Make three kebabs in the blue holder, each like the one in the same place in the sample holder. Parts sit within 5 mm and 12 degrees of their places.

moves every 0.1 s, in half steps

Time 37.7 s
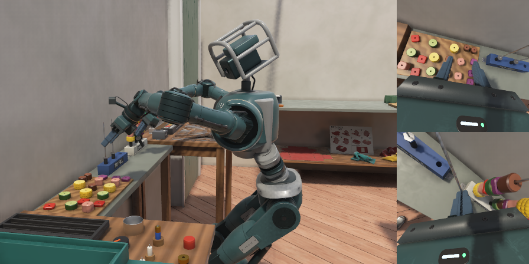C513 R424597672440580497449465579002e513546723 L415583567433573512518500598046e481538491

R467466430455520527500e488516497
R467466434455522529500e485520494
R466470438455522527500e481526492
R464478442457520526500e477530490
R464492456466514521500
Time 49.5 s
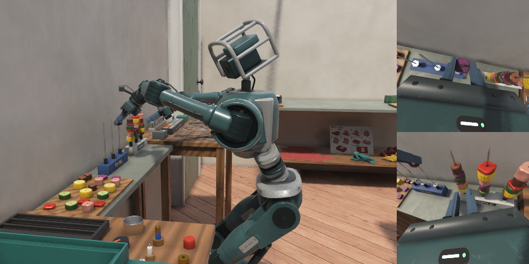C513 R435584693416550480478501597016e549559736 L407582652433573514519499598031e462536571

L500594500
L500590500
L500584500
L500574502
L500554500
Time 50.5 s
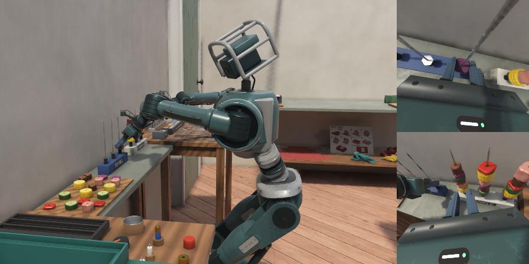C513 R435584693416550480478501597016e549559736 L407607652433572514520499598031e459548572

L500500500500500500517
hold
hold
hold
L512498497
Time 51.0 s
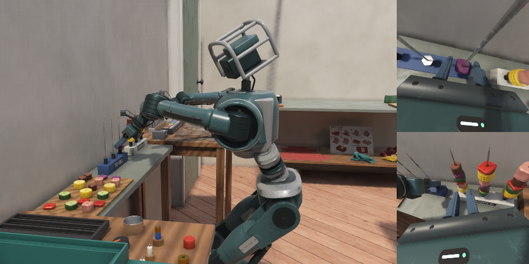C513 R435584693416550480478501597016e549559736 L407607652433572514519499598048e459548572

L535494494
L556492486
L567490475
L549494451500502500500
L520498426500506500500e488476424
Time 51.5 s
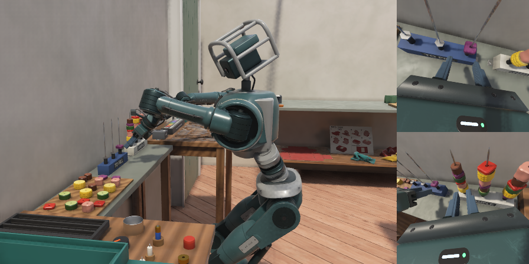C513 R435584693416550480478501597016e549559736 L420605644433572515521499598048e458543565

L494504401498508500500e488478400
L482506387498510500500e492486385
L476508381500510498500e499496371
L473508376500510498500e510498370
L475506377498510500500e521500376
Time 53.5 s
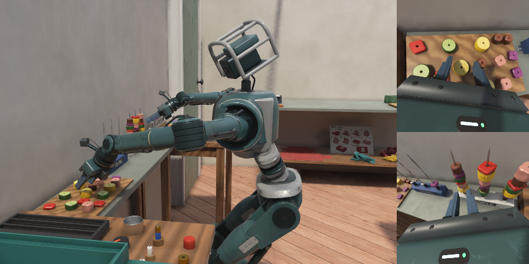C513 R435584693416550480478501597016e549559736 L400613541440573534549499587048e491555479

hold
hold
hold
hold
L502516502
L502532502
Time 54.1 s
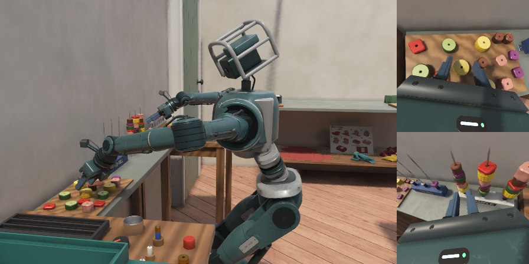C513 R435584693416550480478501597016e549559736 L400615542441573534549499587048e491555479

L502538500
L500532500498500500500
L500518500
hold
hold
L500500500500500500497
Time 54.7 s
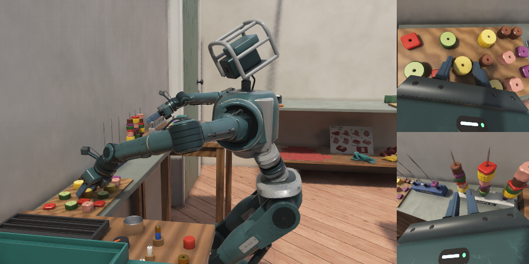C513 R435584693416550480478501597016e549559736 L400621542441573533549500587048e489556480

hold
L500500500500500500497
hold
L500500500500500500497
hold
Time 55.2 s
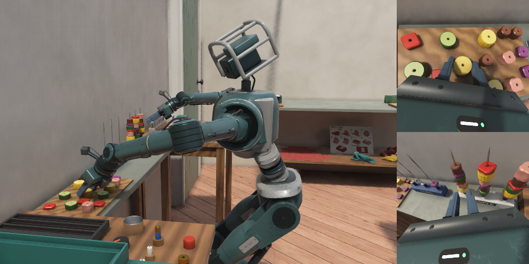C513 R435584693416550480478501597016e549559736 L400621542441573533549500587042e489556480

hold
hold
L500476500
L502452504
L504436523
L507438545500496500500
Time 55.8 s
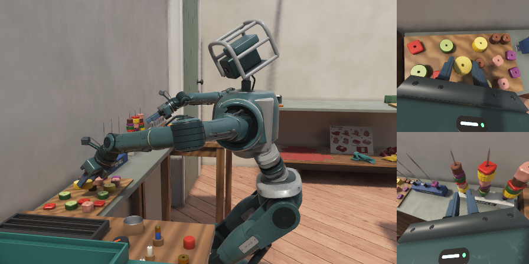C513 R435584693416550480478501597016e549559736 L400611545440573533548500588042e490555480

L512442576500494500500
L516450598500492500500
L516452612500490500500e442462550
L518452615500490500500e439456560
L518450615502490500500e440454570
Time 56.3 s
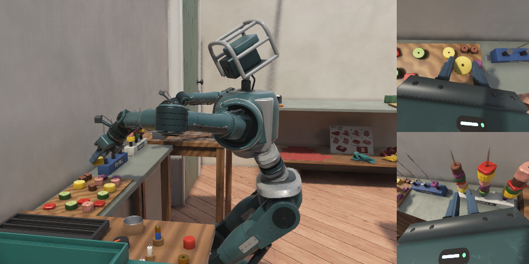C513 R435584693416550480478501597016e549559736 L405598571438573529541500591042e479546490

L520452615502490500500e441456580
L518452615500490500500e445458587
L518450617500490502500e450456595
L520452613500490500500e459456600
L520452613502492500500e467458605
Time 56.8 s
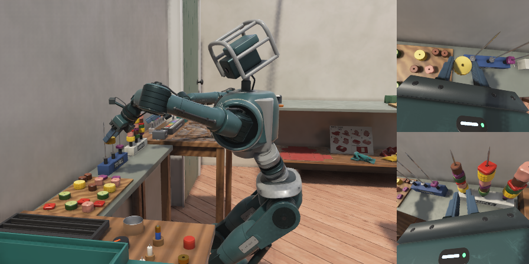C513 R435584693416550480478501597016e549559736 L410585601436573523533499594042e466535513

L520452615502492500500e474460610
L520452613500492500500
L520452613500490500500
L520452613500490500500
L520452613500492500500
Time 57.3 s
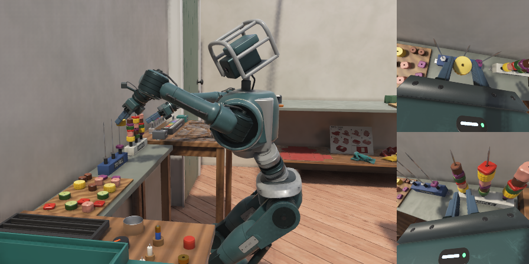C513 R435584693416550480478501597016e549559736 L415573630434573517525499597042e462526543

L519454609500492500500
L517464590502494502500
L513474568502494502500
L506482541
L503488524
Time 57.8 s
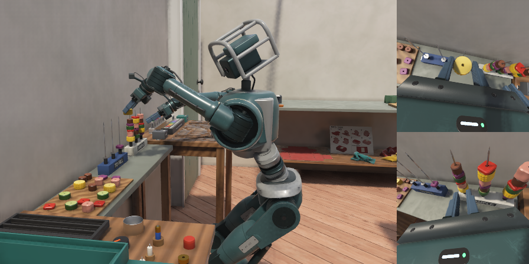C513 R435584693416550480478501597016e549559736 L419565649433573514519499598042e466524566

L501494510500500500500
hold
hold
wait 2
L486502503
L469504505
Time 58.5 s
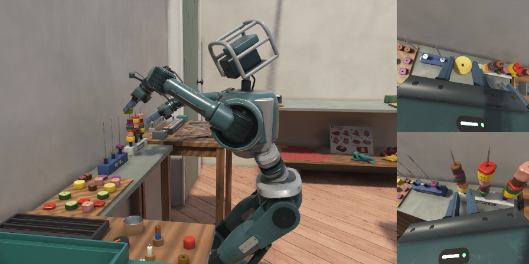C513 R435584693416550480478501597016e549559736 L418565650433573514519499598042e466525568

L455506507
L451506509
L461504508
L473504505
L486504503
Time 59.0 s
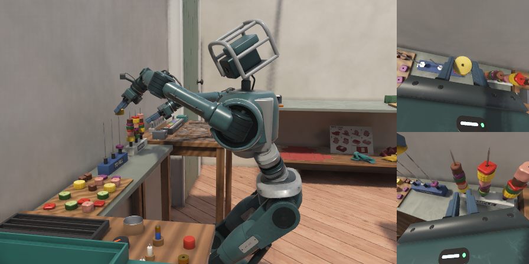C513 R435584693416550480478501597016e549559736 L408566652433573514519499598042e466529572

L494510501
L498516502
L500524500
L500544498500498500500
L500564498
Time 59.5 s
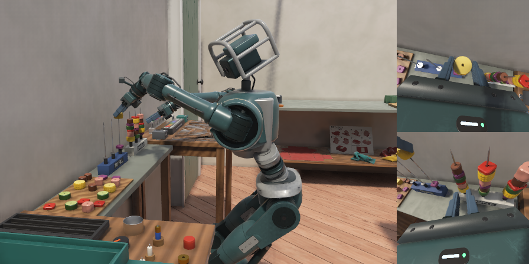C513 R435584693416550480478501597016e549559736 L407572652433573514519499598042e464531572

L498584500e488528501
L500600500e488534503
L500602500
L500594500
L500570500
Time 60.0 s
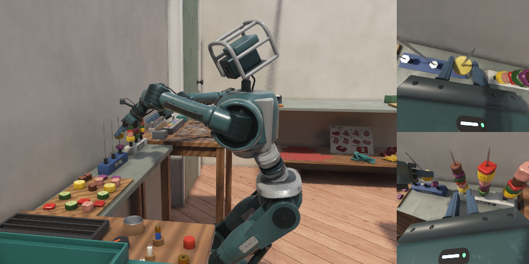C513 R435584693416550480478501597016e549559736 L407596652433573513519499598042e461541573

L500544500
L500520498
hold
L500500500
hold
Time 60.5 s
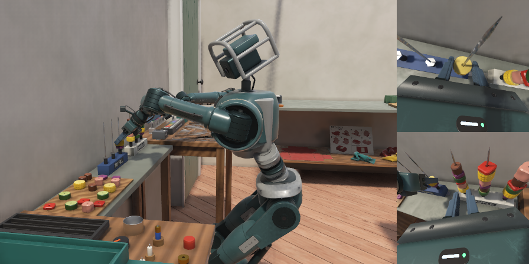C513 R435584693416550480478501597016e549559736 L407602652433573514519499598042e461544573

L500500500500500500509
hold
hold
hold
L504500500
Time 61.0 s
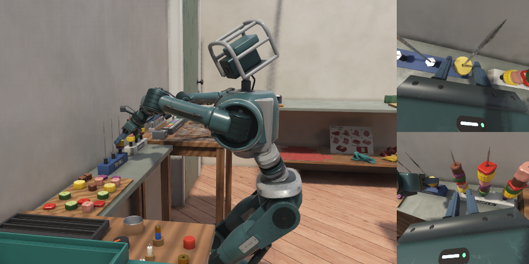C513 R435584693416550480478501597016e549559736 L407602652433573514519499598051e461544573

L523496496
L545494491
L560492480
L562492466500498502500
L539498440498494500500
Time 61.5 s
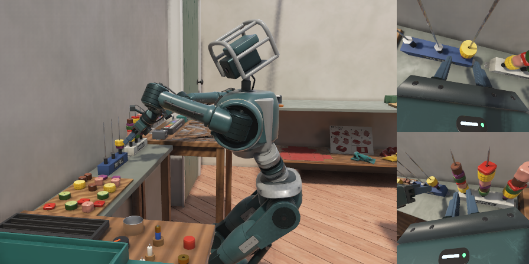C513 R435584693416550480478501597016e549559736 L420601646432572513518499598051e460539568

L511504415498490500500
L485508394500486500500e490482421
L476510381500486500500e493484411
L475510377500486498500e498488405
L475510377500486498500
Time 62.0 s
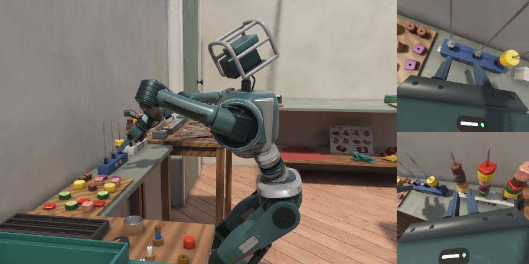C513 R435584693416550480478501597016e549559736 L416603617432573506507499600051e458535547

L475510377500486500500
L475510377498486500500
L475510377498486500500e520502410
L475510379500486500500e525502412
L475510379500486500500e529508413
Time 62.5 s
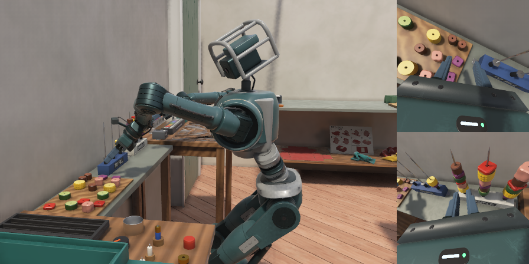C513 R435584693416550480478501597016e549559736 L409606586432573497495499600051e462535522

L475510377500484498500e533512415
L475510377500484498500e537524411
L477510377500486500500e539538416
L479512379498486500500
L477512377498486500500
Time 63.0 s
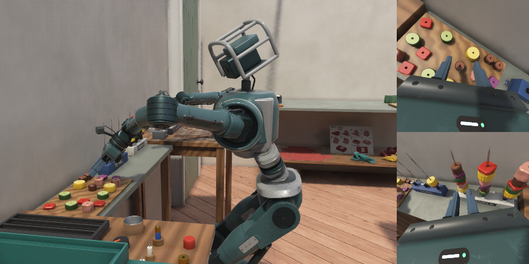C513 R435584693416550480478501597016e549559736 L402608554433573488482499598051e472542499

L477510379500486500500e549540433
L477510377500486500500
L478512383500486500500
L479514393500488500500
L485516416500490500500
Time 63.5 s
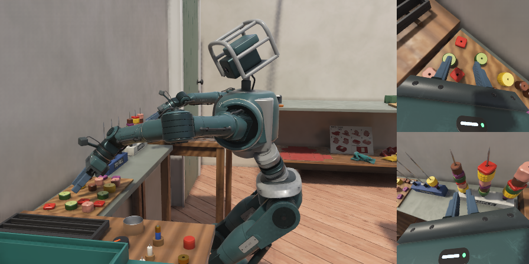C513 R435584693416550480478501597016e549559736 L396611524435574481471499596051e484551485

L488514440500492500500
L492508465
L496506477500498500500
L499504490500498500500
hold
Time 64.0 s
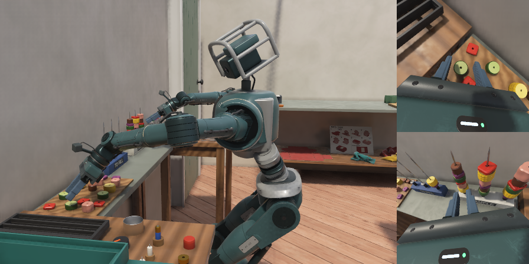C513 R435584693416550480478501597016e549559736 L394613517436573479467499595051e486553483

hold
L500500500
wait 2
L502518500500500500497
L502536500
L500542500
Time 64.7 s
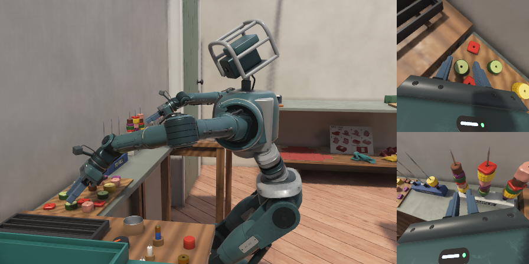C513 R435584693416550480478501597016e549559736 L395617517436574479467499595048e486554483

L500536500498500500497
L500520500
hold
hold
hold
L500500500500500500497
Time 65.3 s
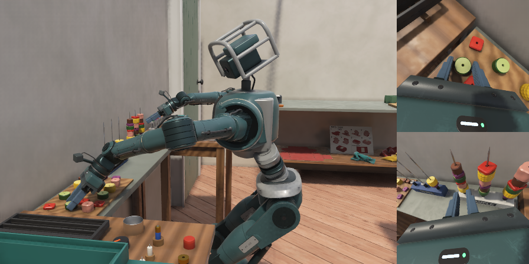C513 R435584693416550480478501597016e549559736 L395622517436573478467500595045e485555484

hold
L500500500500500500497
hold
L500500500500500500497
hold
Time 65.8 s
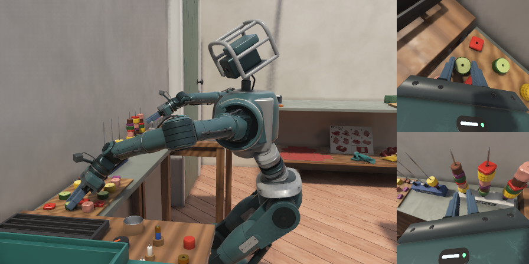C513 R435584693416550480478501597016e549559736 L395622517436573478467500595037e485555484

hold
L500500500500500500497
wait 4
L500476500
L502454504
L504440523502504500500
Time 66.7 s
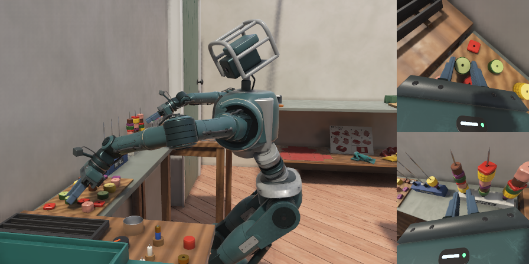C513 R435584693416550480478501597016e549559736 L395616517436573478468500595036e486554483

L508442543500506500500
L512448574500508500500
L516456600500512500500
L518462615500512500500e460472538
L518462617500512500500e457466546
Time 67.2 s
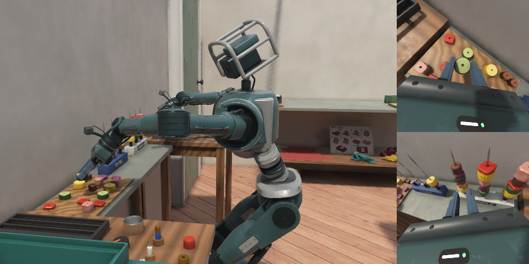C513 R435584693416550480478501597016e549559736 L399603540434573484476499597036e481549488

L520460619500514500500e456464552
L520460619500514500500
L520458619500514500500
L520460617500514500500
L520460619500514500500e462466574
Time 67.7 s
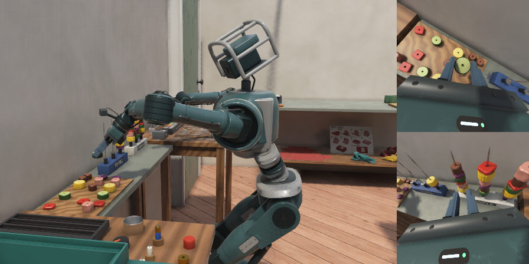C513 R435584693416550480478501597016e549559736 L404593571432573493489500599036e469541503

L518460617500512500500e466464579
L520460619500514500500e469468581
L520460617500514500500e473474586
L520460617502514500500e479476588
L520460617502514500500e485476587
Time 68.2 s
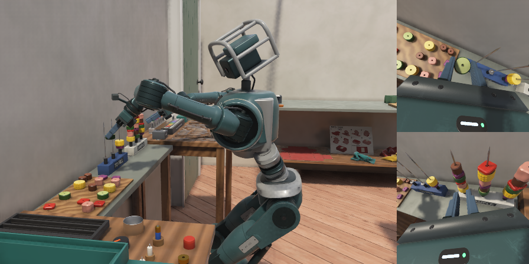C513 R435584693416550480478501597016e549559736 L410582601432573501500499600036e462533525

L520460617500514500500e491478590
L520462617500514500500e494482592
L522460617500514500500e500484595
L522460615502514500500e506484593
L520462613502512500500
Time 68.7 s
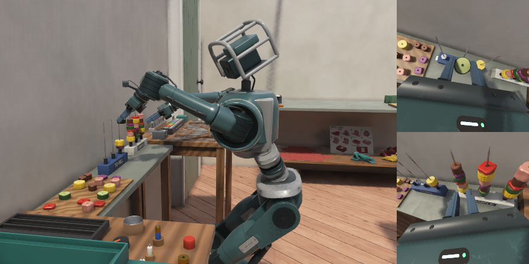C513 R435584693416550480478501597016e549559736 L415572632433573509512499599036e461528550

L517466604500512502500
L516472582500510502500
L510480557502508500500
L506486535
L504492523500502500500
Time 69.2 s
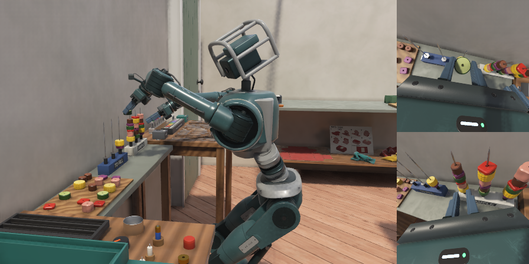C513 R435584693416550480478501597016e549559736 L418566649433573513519499598036e465527566

L503496512500502502500
hold
hold
hold
hold
L484502502
